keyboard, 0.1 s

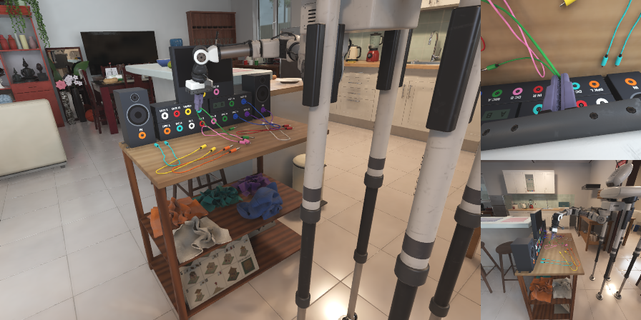R -200 245 1208, -18 97 18, -72 0 -69, 3. Base. Camera 1209, -2 39 92, 100 5 0

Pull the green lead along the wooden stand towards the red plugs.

> d3 r23 s5 k2 e2 l1
